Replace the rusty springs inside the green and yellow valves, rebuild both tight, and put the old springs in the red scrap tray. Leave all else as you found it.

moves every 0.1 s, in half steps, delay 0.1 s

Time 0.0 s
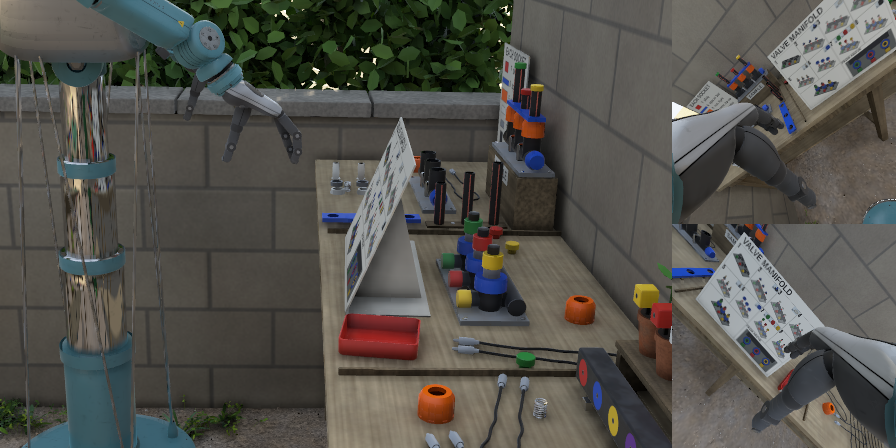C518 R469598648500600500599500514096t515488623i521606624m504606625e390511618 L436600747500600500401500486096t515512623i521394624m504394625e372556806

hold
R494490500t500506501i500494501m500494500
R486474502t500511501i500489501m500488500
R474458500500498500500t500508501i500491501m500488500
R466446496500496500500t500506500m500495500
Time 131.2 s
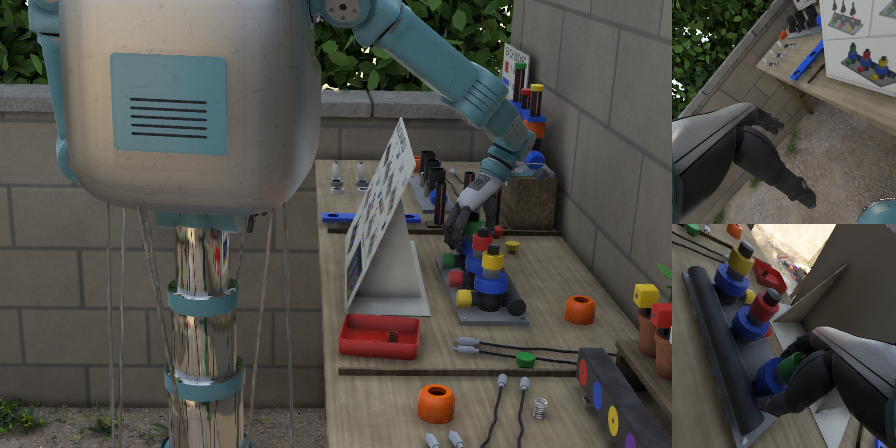C518 R572650691499600501422500437060t516509625i521584625m504584626e562570653 L462644702500600500487500401096t515512623i521394624m504394625e388600656

R501500502498458499500t499499499i500495500m500495499
R500500500498512501500t499500499i500499500m500499499
R500502500500560500500t500518498i500489499m501495499
R500502500502588499500t503536492i499478496m501489497
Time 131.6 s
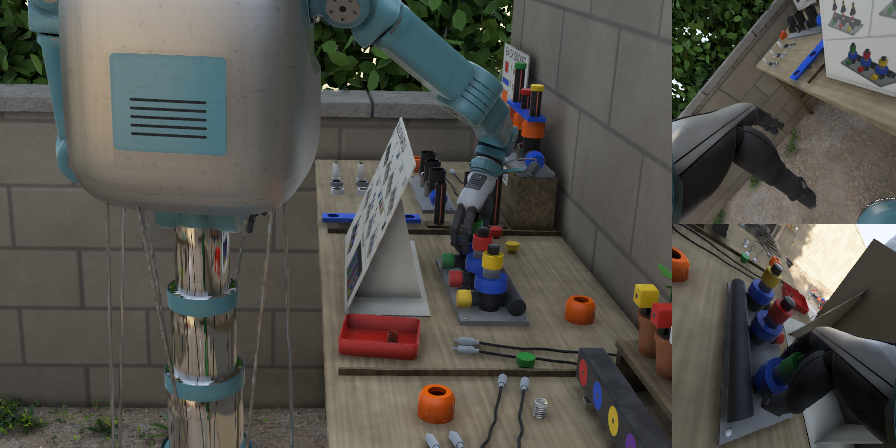C518 R572650691499600500434499425055t515510624i521581625m504580625e561570657 L462644702500600500487500401096t515512623i521394624m504394625e388600656

R502500499500598500500t505547485i499469492m501484496e520496453
R499500498500598500500
R499500498500598500500t506547484i499467491m500482496
R499500498500598500500t506543486i499470492m500483496
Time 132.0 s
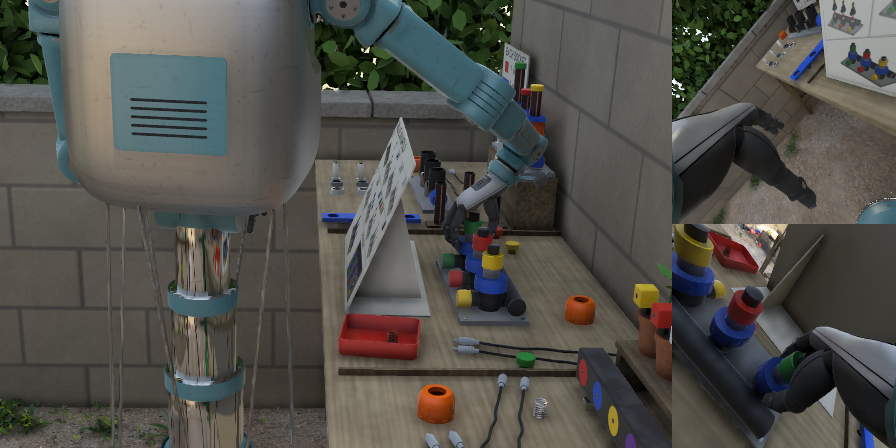C518 R572651691500600500401500486050t514514624i522580625m504579625e564570648 L462644702500600500487500401096t515512623i521394624m504394625e388601656

R499502498500598500500t505537490i499475494m500487497
R499500498500592500500t505530493i499480496m500490498
R499500498500582500500t504522497i499485498m500492499e509480421
R499500498501572502500t504515498i499490499m500495499
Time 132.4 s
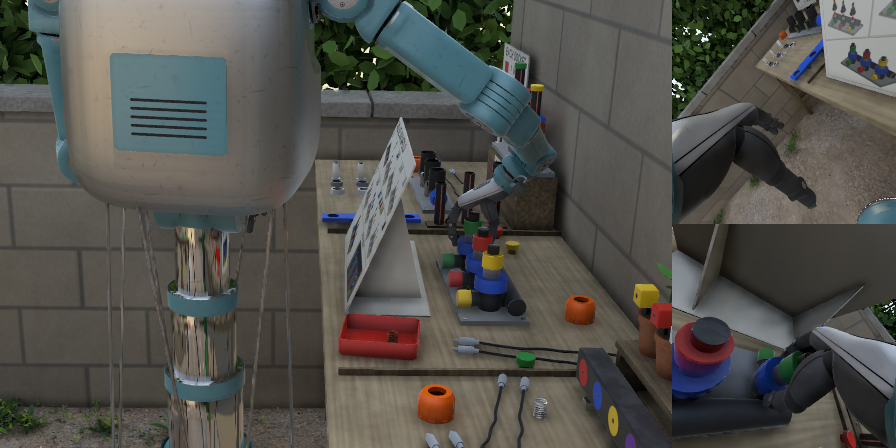C518 R572651691500600500415500552051t514513624i522579625m504579625e567568629 L462644702500600500487500401096t515512623i521394624m504394625e388601656

R499500498502562501500t503511499i499492499m500496499
R499500498502554499500t503509499i499494499m500497499
R499500498500548500500t505514499i499490499m500494499
R499500498500536500500t507525496i498483497m501490498
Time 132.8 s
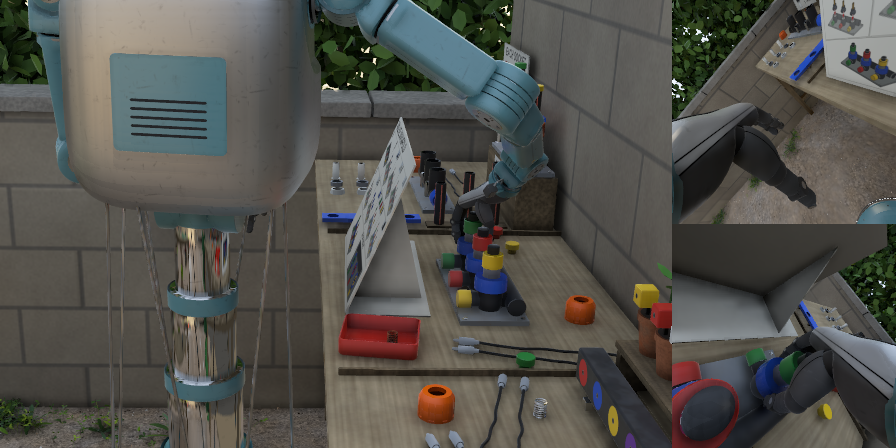C518 R572651691500600500445500584053t512512624i522580625m504580625e568564617 L462644702500600500487500401096t515512623i521394624m504394625e388601656

Rt508538490i498474494m501485496
R502500501502506499500t509544486i498470492m501482495
Rt509542487i498471493
Rt509540488i497473493m500483496
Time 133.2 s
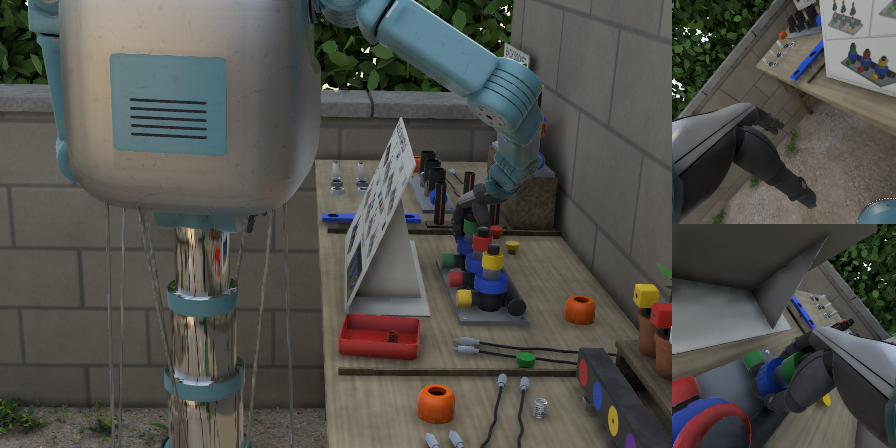C518 R572651690499600500455499589050t513514624i523579625m504580625e568563614 L462644702500600500487500401096t515512623i521394624m504394625e388601656

R502500501499512498500t509533492i497478495m500487497e508486500
R502500501499530498500t509527495i497482497m500489498
R502500501500534500500t509519497i497487498m500492499
Rt510514498i497490499m500494499
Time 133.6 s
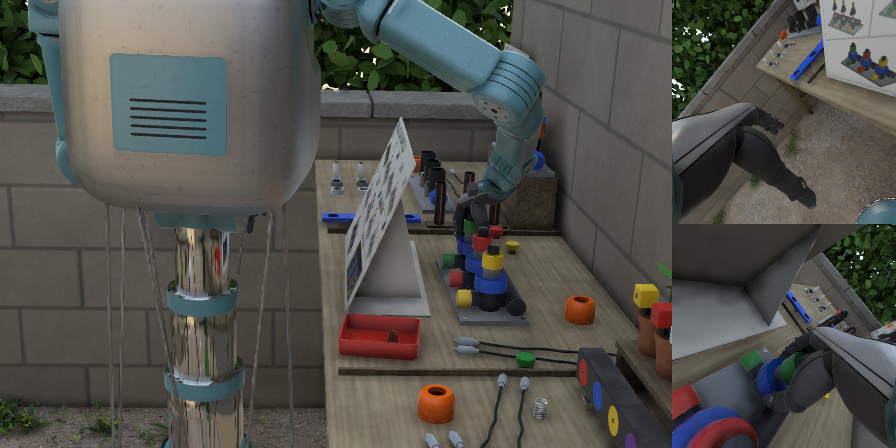C518 R572651691500600500466500594051t512514624i523579625m504580625e570560614 L462644702500600500487500401096t515512623i521394624m504394625e388601656

Rt510511499i497492499m500495499
Rt509509500i497493500m500494499
R504500501501504498500t509515498i497490498m500492498
Rt509527495i497483497m500489497
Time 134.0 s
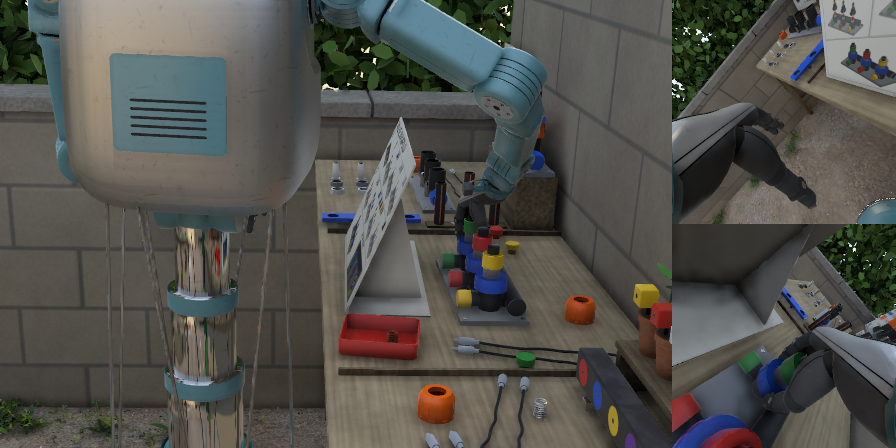C518 R572650691499600500470500596053t514512624i522580626m504580626e570559613 L462644702500600500487500401096t515512623i521394624m504394625e388601656

Rt508540489i498474494m500485496
Rt508544486i499471492m500484496
Rt504523496i499485497m500492498
Rt500499500i501500500m501500500
Rt500498500i500501500m500501500
Rt500498500i500502500m500502500
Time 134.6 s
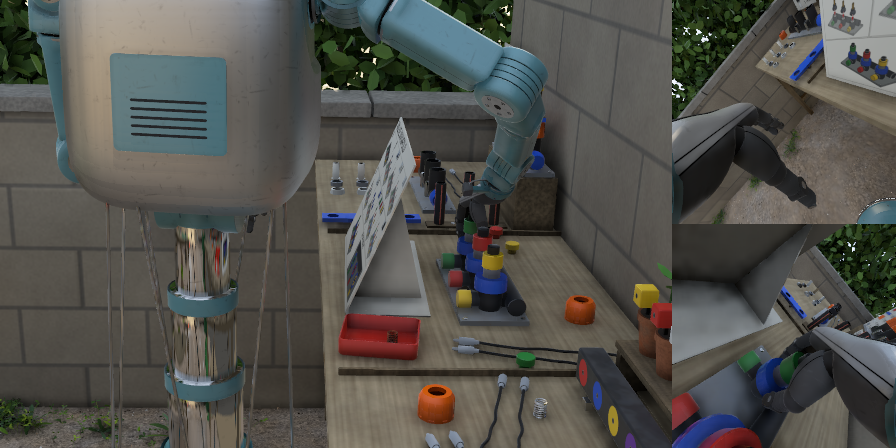C518 R572650691500600501471500596053t515512624i522580625m504580625e570559613 L462644702500600500487500401096t515512623i521394624m504394625e388601656

Rt501498500i499502500m500502500
Rt501497500i499502500m500503500
Rt501494500i500507500m500507500
Rt500495500i500506500
hold
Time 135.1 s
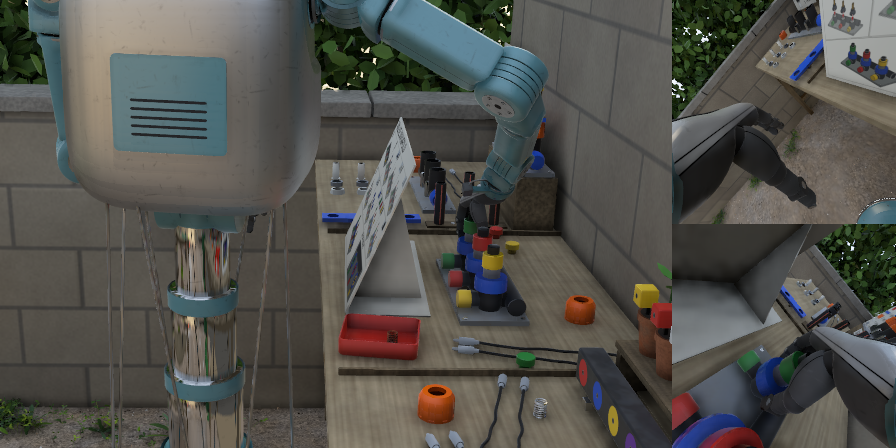C518 R572651691500600501472500596061t515508624i521584625m504584625e570558613 L462644702500600500487500401096t515512623i521394624m504394625e388601656

hold
R500494500498498501500t500496500i500504500m500505500
R500482500498490501500
R500470500500484500500
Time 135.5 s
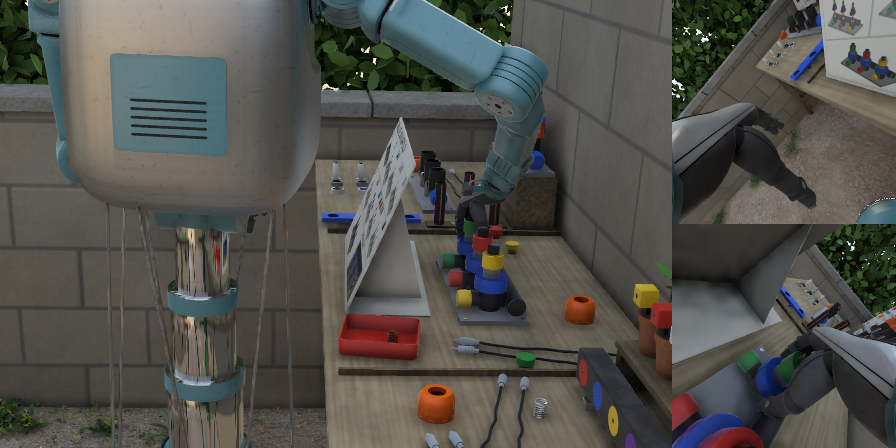C518 R572650691500600500471500596070t515504624i521589625m504589625e571558613 L462644702500600500487500401096t515512623i521394624m504394625e388601656

R500460500500482500500
R500446500500484500500
R500430500500486500500
R501430496500490500500e516444489
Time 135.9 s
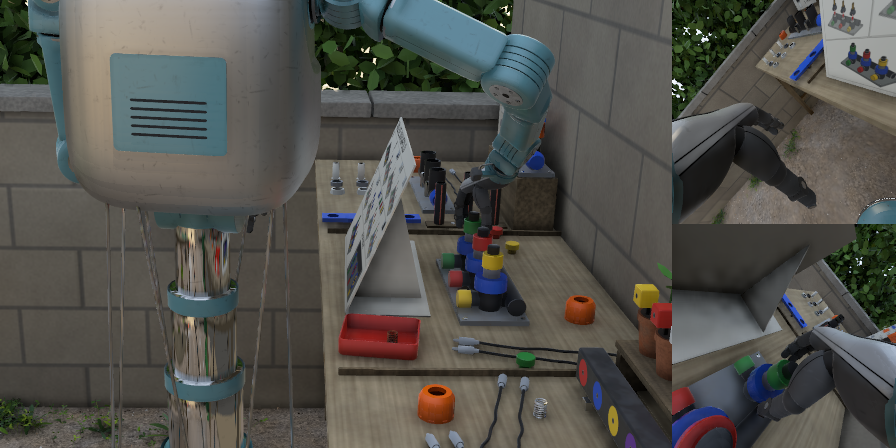C518 R572641691500600500460500592076t515501624i521592625m504593625e573552613 L462644702500600500487500401096t515512623i521394624m504394625e388601656

R501444487
R501460466501504502500e484494448
R504470441501514502500e459520414
R507478419500524500500e438532395
